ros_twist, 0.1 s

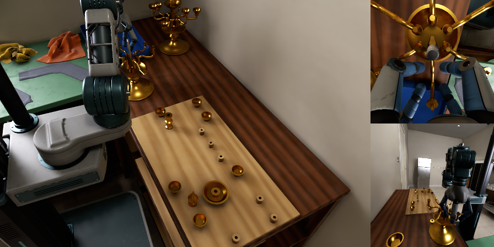R 344 475 186, 0 2 -100, -86 50 1, 47, tips 0 -33 158, 33 0 157, 0 33 157, -33 0 157. Base. Camera 224 -656 853, 24 65 -72, 94 -35 -1

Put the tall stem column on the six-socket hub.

twist: {linear: {x: 0.000, y: 0.000, z: 0.040}, angular: {x: 0.00, y: 0.00, z: 0.00}}
gripper: {position: 0.046}
thumb: {thumb_x: 0.000, thumb_y: 0.000, thumb_z: 0.000}
index: {index_x: 0.000, index_y: 0.000, index_z: 0.000}
middle: {middle_x: 0.000, middle_y: 0.000, middle_z: 0.000}
ring: {ring_x: 0.000, ring_y: 0.000, ring_z: 0.000}
cmd_vel: {linear: {x: 0.000, y: 0.000}, angular: {z: 0.00}}
